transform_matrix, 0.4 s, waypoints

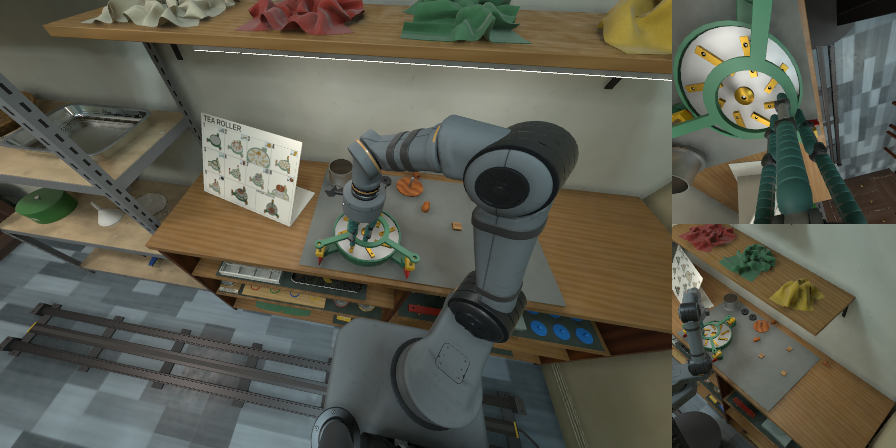R 383 184 106, -1 0 -100, -90 -44 1, 30. Base. Camera 12 182 676, 58 11 -81, 18 -98 0
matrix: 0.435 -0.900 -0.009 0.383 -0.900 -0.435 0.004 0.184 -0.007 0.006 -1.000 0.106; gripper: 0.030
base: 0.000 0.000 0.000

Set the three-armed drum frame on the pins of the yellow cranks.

matrix: 0.435 -0.900 -0.005 0.383 -0.900 -0.435 0.001 0.184 -0.003 0.004 -1.000 0.100; gripper: 0.017
